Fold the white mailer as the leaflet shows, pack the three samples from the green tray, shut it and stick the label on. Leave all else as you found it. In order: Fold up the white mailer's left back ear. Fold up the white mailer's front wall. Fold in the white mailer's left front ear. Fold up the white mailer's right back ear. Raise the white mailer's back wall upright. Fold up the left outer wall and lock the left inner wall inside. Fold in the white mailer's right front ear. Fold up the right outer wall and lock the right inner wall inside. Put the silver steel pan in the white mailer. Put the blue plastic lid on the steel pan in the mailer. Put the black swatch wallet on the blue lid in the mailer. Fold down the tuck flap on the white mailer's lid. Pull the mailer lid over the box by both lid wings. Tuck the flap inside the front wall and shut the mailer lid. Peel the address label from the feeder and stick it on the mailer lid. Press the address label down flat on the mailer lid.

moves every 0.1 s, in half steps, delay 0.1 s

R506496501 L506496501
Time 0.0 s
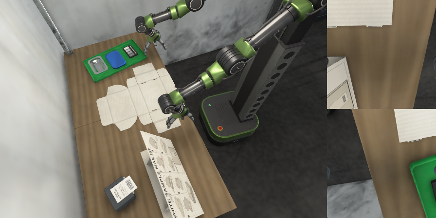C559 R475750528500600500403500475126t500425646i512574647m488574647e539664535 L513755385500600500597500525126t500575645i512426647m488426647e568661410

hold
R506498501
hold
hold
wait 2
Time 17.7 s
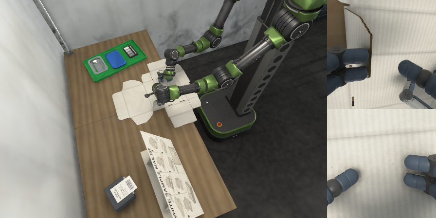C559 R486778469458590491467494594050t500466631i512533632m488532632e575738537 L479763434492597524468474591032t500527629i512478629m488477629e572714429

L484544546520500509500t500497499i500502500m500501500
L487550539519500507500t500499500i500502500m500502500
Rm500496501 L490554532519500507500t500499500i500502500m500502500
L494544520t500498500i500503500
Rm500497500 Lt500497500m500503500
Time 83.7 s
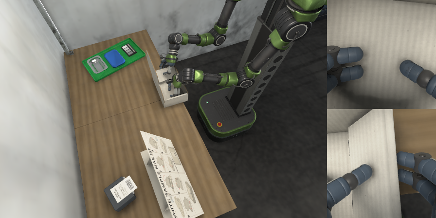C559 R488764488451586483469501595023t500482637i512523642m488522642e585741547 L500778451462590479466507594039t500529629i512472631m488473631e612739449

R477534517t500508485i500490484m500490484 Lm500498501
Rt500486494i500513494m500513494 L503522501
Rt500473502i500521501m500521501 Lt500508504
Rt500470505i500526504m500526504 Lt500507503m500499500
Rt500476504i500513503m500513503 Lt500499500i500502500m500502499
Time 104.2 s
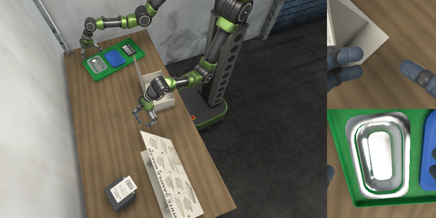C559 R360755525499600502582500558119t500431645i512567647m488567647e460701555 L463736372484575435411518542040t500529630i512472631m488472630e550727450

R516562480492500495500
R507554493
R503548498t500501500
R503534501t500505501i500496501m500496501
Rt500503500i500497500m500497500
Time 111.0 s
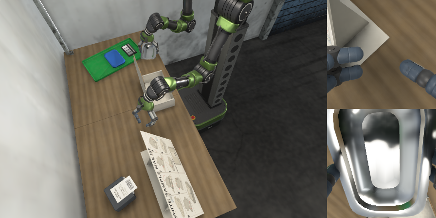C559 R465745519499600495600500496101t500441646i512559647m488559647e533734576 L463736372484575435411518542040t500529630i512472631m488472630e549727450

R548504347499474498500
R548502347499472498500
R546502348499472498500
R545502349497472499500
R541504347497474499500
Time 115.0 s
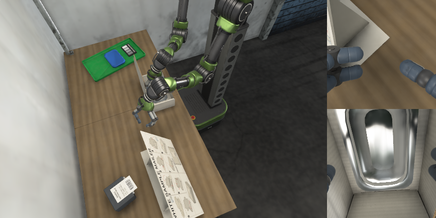C559 R477757452502600494594500533119t500432646i512567647m488567647e519728540 L463736372484575435411518542040t500529630i512472631m488472631e549727450

R518434611
R501454634t500499500i500502500m500501500
R482472648503500501500m500501500
R470484656t500499500i500501500m500501500
R464488657m500501500
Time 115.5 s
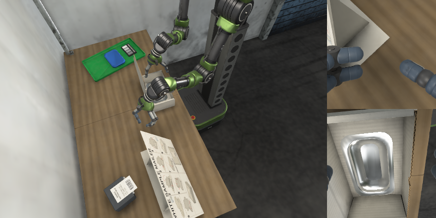C559 R477746475502600494594500533124t500429646i512571647m488570647e522731552 L463736372484575436411518542040t500529630i512472631m488472630e549727450

R463490655500502500500t500499500i500501500m500501500
R463488644493514504500
R462488628485528510500
R459488601472554520500
R458486576459576526500
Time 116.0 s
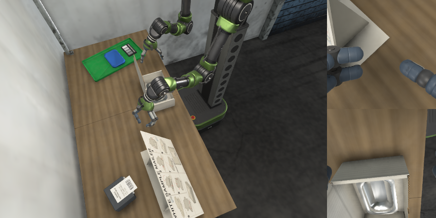C559 R469744503498599489597504524126t500428646i512572647m488572647e529734571 L463736372484575435411518542040t500529630i512472631m488472631e549727450

R455486556450594529500
R452486544442604527500
R451488538437608523500
R448490537432610516500
R447490536429610511500
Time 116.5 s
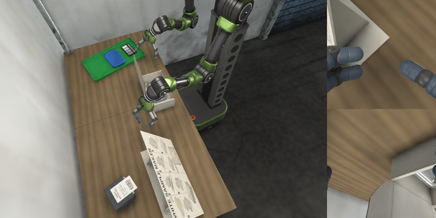C559 R459741513467588466588516456126t500428646i512572647m488572647e540732585 L463736372484575435411518542040t500529630i512472631m488472630e549727450

R444492535428608505500
R442492536425606500500
R441494537421604495500
R440494536416602491500
R440496536415600485500
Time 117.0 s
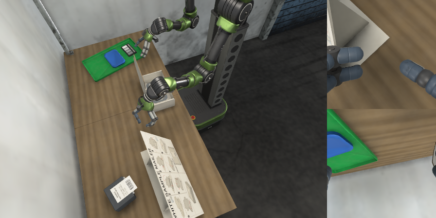C559 R447740519438568460535479409126t500428646i512572647m488572647e541732585 L463736372484575435411518542040t500529630i512472631m488472630e549727450

R438498537413598482500
R436498538412596477500
R436500538410594474500
R436500538411592471500
R434500537410590466500
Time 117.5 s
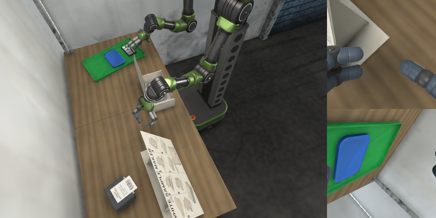C559 R434740526423557470472428436126t500428646i512572647m488572647e536734577 L463736372484575435411518542040t500529630i512472631m488472630e549727450

R434500537411588464500
R434502537412588461500
R434502537412588458500
R434504537413590455500
R434504537416590453500
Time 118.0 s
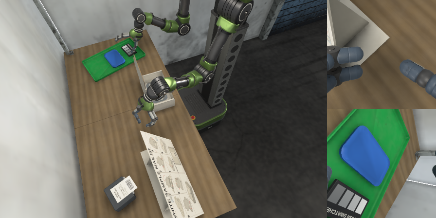C559 R420740533424562482435425514126t500428646i512572647m488572647e525734570 L463736372484575435411518542040t500529630i512472631m488472630e549727450

R435506536420592451500
R434506534423594449500
R436508533427596447500
R436510533431598446500
R436512533437600445500
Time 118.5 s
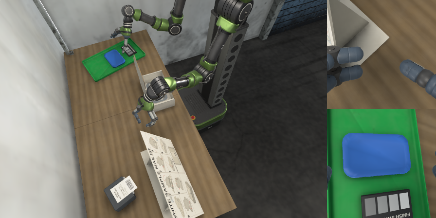C559 R407742540439579489451473583126t500428646i512572647m488572647e510732570 L463736372484575435411518542040t500529630i512472631m488472630e549727450

R436512533443604444500
R436512533449606442500
R438514532457608442500
R438516532464610440500
R438518529473610439500
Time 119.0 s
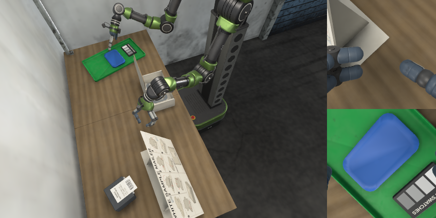C559 R394746547468594492518514597126t500428646i512572647m488572647e497728571 L463736372484575435411518542040t500529630i512472631m488472630e549727450

R438518529483610435500
R442518527488606436500
R458512519494578452500
hold
hold
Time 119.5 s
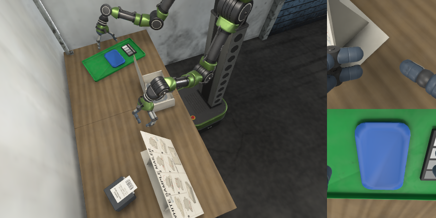C559 R383750552504600492578502562126t500428646i512572647m488572647e479720571 L463736372484575435411518542040t500529630i512472631m488472630e549727450

R501498502501506497500
hold
hold
R524532466
R543566437
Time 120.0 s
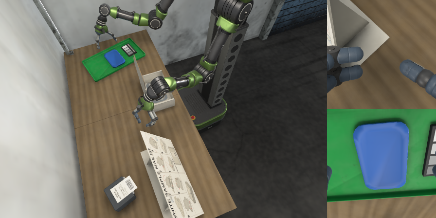C559 R383750552506599492581500558126t500428646i512572647m488572647e477718570 L463736372484575435411518542040t500529630i512472631m488472630e550727450

R557590422500500500500
R554592431
R538580452
R523570473
R511560491
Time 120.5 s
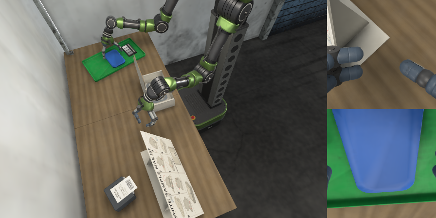C559 R392766540506599492581500558126t500428646i512572647m488572647e487724567 L463736372484575435411518542040t500529630i512472631m488472630e550727450

R503554498t500502500i500497500m500497500
R503538501t500503501i500497501m500497501
R503520501t500502500i500498500m500498500
Rt500504501i500497501m500497501
Rt500501499i500498499m500498499
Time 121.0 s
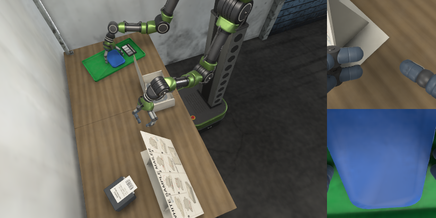C559 R392775539506599492581500558121t500430646i512569647m488569647e489725566 L463736372484575435411518542040t500529630i512472631m488472631e549727450

Rt500501500i500499500m500499500
Rt500506501i500496501m500496501
Rt500501500i500499500m500499500
Rt500506501i500495501m500495501
Rt500510502i500491502m500492502
Rt500509501i500492501m500493501
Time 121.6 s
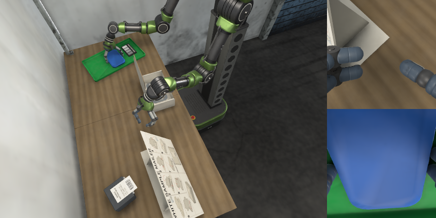C559 R392775539506599492581500558111t500436647i512565648m488564648e489725566 L463736372484575435411518542040t500529630i512472631m488472630e550727450

Rt500510501i500490501m500491501
Rm500490501
Rt500511501i500490501m500489501
Rt500512501
Ri500490501
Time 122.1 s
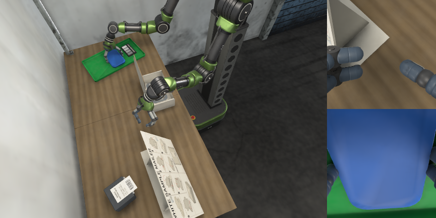C559 R392775539506599492581500558107t500438647i512563647m488562647e489725566 L463736372484575435411518542040t500529630i512472631m488472630e549727450

hold
hold
R503496501
R503482501
R503462501
R503438501
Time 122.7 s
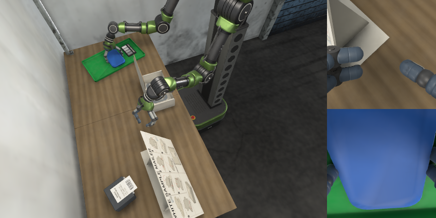C559 R392774539506599492581500558107t500438646i512563647m488562647e489725566 L463736372484575435411518542040t500529630i512472631m488472631e549727450

R507420500
R521406499499498503500
R536400497500490507500
R552410496500472519500
R561426495500452533500
